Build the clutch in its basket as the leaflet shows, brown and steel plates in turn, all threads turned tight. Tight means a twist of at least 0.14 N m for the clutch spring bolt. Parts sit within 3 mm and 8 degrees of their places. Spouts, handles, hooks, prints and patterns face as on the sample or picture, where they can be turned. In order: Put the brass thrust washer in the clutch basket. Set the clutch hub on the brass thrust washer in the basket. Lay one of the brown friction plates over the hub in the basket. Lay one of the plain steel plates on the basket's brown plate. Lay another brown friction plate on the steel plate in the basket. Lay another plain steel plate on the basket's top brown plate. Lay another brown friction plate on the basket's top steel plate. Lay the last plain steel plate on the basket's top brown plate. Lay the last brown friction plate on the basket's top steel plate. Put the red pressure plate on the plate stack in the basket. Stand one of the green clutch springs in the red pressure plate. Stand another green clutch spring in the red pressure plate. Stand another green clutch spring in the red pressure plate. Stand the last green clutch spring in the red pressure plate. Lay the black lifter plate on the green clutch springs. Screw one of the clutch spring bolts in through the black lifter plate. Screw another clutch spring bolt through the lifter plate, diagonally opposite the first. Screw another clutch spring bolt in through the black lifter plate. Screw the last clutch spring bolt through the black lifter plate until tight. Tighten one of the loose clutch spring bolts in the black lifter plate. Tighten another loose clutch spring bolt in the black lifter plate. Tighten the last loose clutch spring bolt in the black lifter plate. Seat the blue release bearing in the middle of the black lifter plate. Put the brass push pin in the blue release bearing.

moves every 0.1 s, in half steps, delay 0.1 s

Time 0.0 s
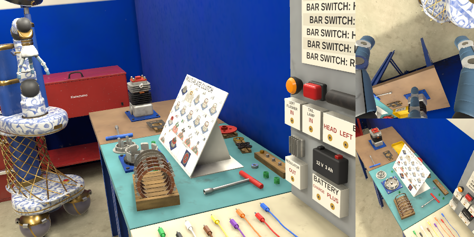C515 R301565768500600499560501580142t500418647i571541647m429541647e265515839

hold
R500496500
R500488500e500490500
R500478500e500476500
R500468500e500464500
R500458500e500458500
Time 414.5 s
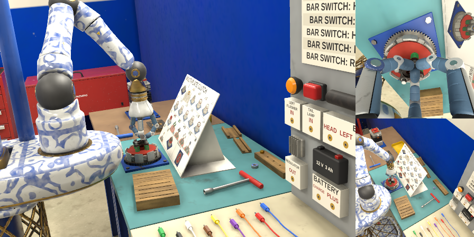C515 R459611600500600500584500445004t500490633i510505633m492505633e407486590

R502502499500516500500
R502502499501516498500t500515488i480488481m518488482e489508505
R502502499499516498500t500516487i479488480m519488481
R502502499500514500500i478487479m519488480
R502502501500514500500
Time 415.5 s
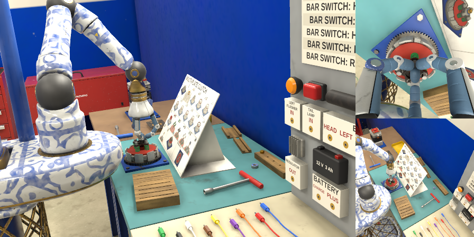C515 R459611600500600501567500426005t500490633i510505633m492505633e405488591

R502502501500510500500
R502502501500518500500
R502502499500514500500
hold
R502502499500502500500
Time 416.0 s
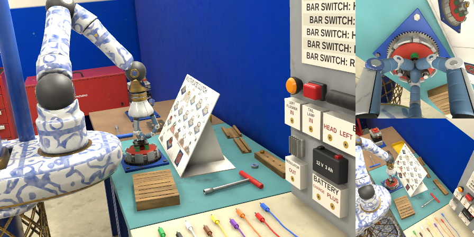C515 R459611600500600501561500421005t500490633i511505633m492506633e404489592

hold
Rt500514490i481490484m515489485
Rt500505497i493496496m506496496
Rt500499500i501500500m499500500
Rt500498500i501501500m499501500
Rt500498500i502502500m498501500
Rt500497500i503502500m497502500
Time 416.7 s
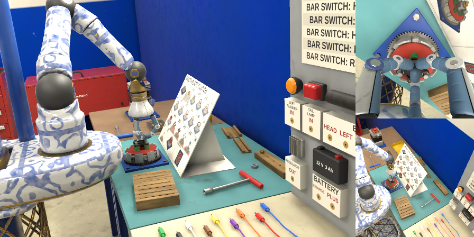C515 R459611600500600501560500420006t500489633i511504633m492506633e404489592

Rt500496500i504502500m496502500
Rt500496500i503501500
Rt500498500i501501500m497501500
hold
R500498500t500501500i499501500
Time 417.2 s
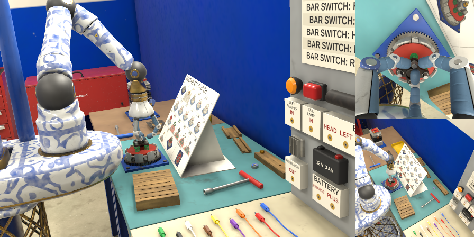C515 R459611600500600501560500420015t500484633i515507633m487508633e404489592

R500496500
R500492500500498500500
R497490497500484500500
R495490491500464500500
R492492486500438500500
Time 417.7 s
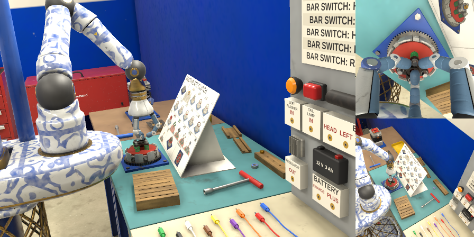C515 R459610600501600501566500425015t500485633i514508633m487508633e404488591

R488496481498418501500e519474471
R487498477498408501500e522474470
R486500475498404501500e526474469
R489500476498404501500e528474467
R487500479498404501500e528478467
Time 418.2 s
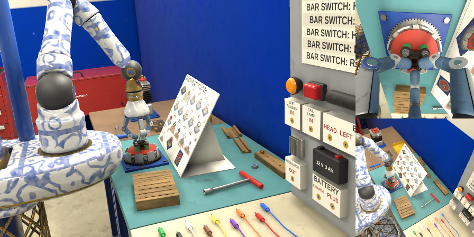C515 R456609594501600501600499491015t500485633i514508633m487508633e409481583

R487500479498406501500e526480467
R488502481500416500500e525484472
R492506486500440500500
R495508491500464500500
R498508494498484501500
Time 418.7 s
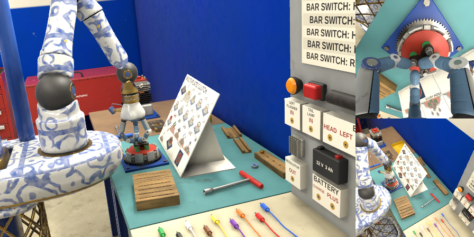C515 R453610590501600501582499557015t500485633i514508633m487508633e416476576

R499506498t500503500i497498500m502498500
Rt500505500i495497500m504497500
Rt500505500m504497500
Rt500505500i495497500m505497500
Rt500505500i495497500m505497500
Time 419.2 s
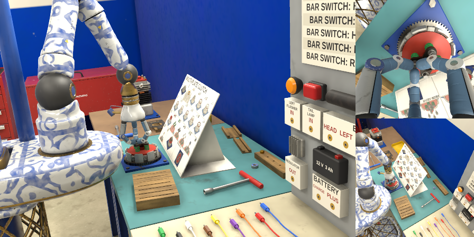C515 R453611590501600500579499561006t500489633i510505633m490506633e417476576

Rt500500499i499500499m505498500
Rt500504497i494496495m505497496
Rt500504496m505497495
hold
Ri493496495m506497495
Rt500505497m506497495
Rt500506496i492495494m507496494
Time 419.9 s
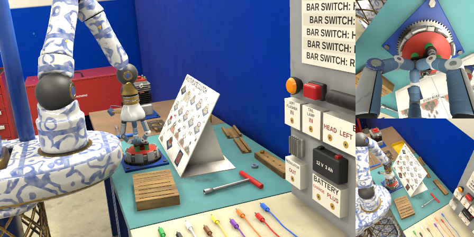C515 R453611590501600500579499561004t500490633i509505633m491505633e417476576

Rm508496493
Rt500507496i491494493m509495493
R500502500500508500500t500507495i490494492m510495492
R500502500500528500500t500508495
R500502500500548500500i489493492m511494491
R500502500502562499500t500509494i488493490m511493490
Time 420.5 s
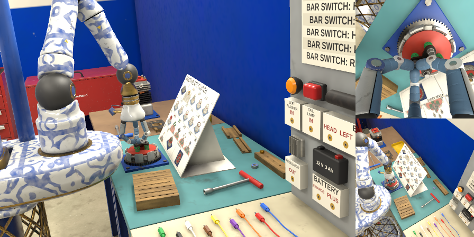C515 R453611590501600500587499550004t500490633i509505633m491505633e416477576

R500502500502570499500i488492490m512493490
R500502500500572500500t500510493i487492489m513493489
R500500500500566500500i486491489m513492488e479512519
R500500500502550499500i486491488m514492487
R500500500502538499500t500511492i485491487m515491487
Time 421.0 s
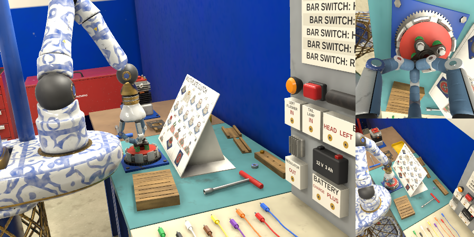C515 R453611590500600500600500494004t500490633i509505633m491505633e412478580

R500500500500530500500i484490487m515491486
R500500500500524500500t500512491i484490486m516491485
R500500500500522500500i483490485
R502500499500520500500m517490484
R502500499500520500500t500514490i482489484m518490483
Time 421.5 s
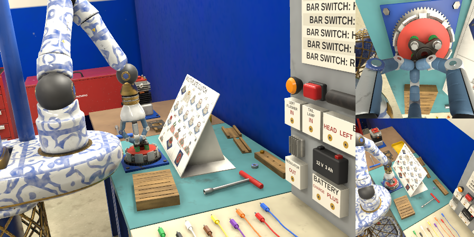C515 R453611590500600501595500470004t500490633i509505633m491505633e410479581

R500500500500518500500t500514489i481489483m518489482
R500500500500516500500i481488482m519489481
R500500500500516500500t500515489i480488482
R502500499500516500500t500515488i480488481m520488480
R502500499500514500500t500516487i479487480m520488479
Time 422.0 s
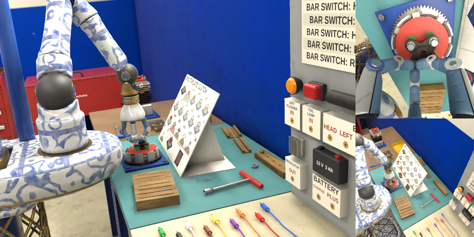C515 R453611590500600501590500456004t500490633i509505633m491505633e409480582

R502500499500514500500e490506507
R500500500500514500500t500517487i478487479m521487478
R500500500499514498500t500517486i478487478m522487477
R502500499500516500500
R502500499500516500500
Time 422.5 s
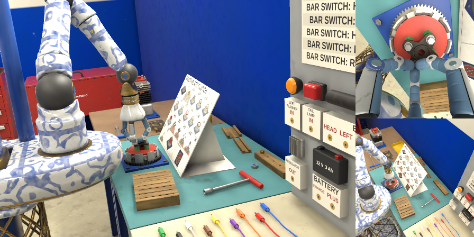C515 R453611590501600501584500445004t500490633i509505633m491505633e407481583

R502500499500516500500
R502500499500516500500
R502500499500516500500
R502502499500514500500
R502502499500512500500
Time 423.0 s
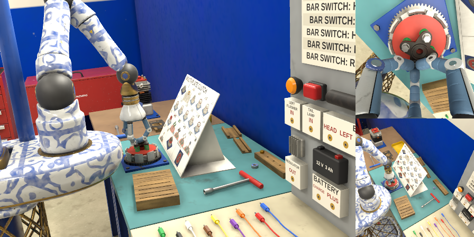C515 R453611590500600501575500434004t500490633i509505633m492505633e406482584

hold
hold
R502500499499512498500
R502500499499520498500
hold
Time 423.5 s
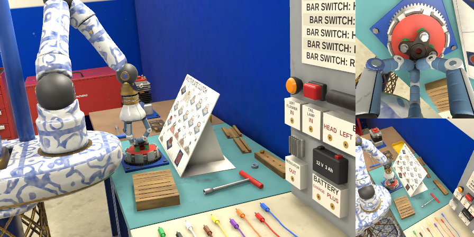C515 R452611590501600501570500428004t500490633i510505633m492505633e405482585

R502502499500506500500
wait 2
Rt500514490i481490484m517489483
R502500499t500505497i493496495m507496495
Rt500499500i500500501m499500500
R502500499t500498500i501501500m499501500
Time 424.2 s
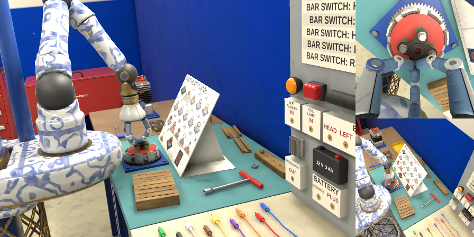C515 R452611590501600501567500425004t500490633i510505634m492505633e405482585

Rt500498500i502501500m498501500
Rt500497500i503502500m497502500
Rt500496500i504503500m496503500
Ri503502499
Rt500498499m498501499
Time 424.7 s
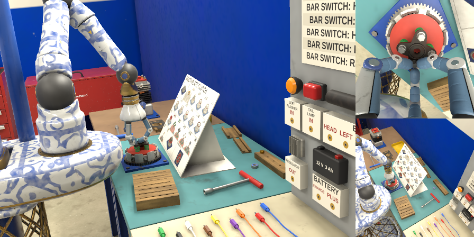C515 R453611590501600501566500425011t500486633i512506634m489507633e405482585

hold
hold
Ri499500500
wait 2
R503492497500502500500
R508482491500504500500
R518474476500510500500
R529470458500516500500t500497500i503502500m497501500
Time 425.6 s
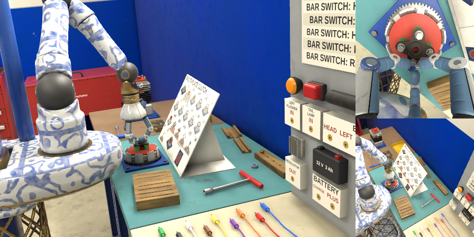C515 R453609589501600501565500424015t500484632i513508633m487508632e404481584

R546472438500524500500t500495500i505503500m495502500e527488486
R558478422500530500500e542496494
R564484414498532501500
R565486412498532501500
R563488412498534501500
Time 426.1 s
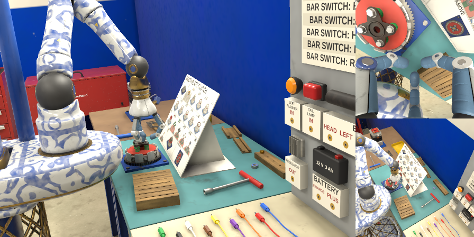C515 R466603572500600501548501412024t500480632i518510633m483510632e413479580

R565488412500534500500
R566486413500534500500e569516500
R565486412498534501500
R566486413498534499500
R566488413498532499500
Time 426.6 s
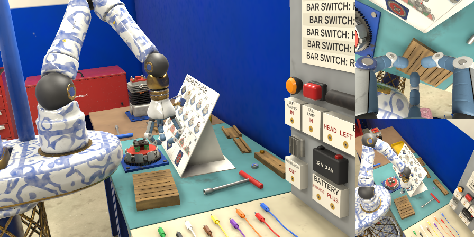C515 R483599550499600501519501402025t500480632i518510633m482510632e431482579

R568490421500532500500
R571494431500530500500
R579502449499524498500e573544493
R583510469499520498500
R589520492499516498500
